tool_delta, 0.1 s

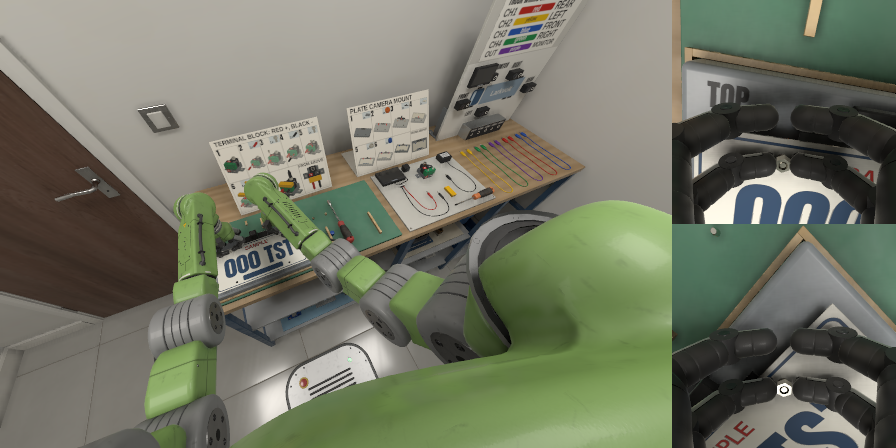R -199 714 456, 3 100 8, 92 0 -39, 7, tips 19 -11 130, 18 12 130, -18 13 130, -18 -13 130. L -380 714 385, -4 100 7, 85 0 53, 7, tips 18 11 130, 18 -11 130, -18 -12 130, -18 12 130. Base. Camera 768, 0 82 57, 100 0 0

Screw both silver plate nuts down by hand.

R500500501500500500493t500503500i500495500m500497500r500503500 L500499501500500500493t500498500i500505500m500499500r500501500
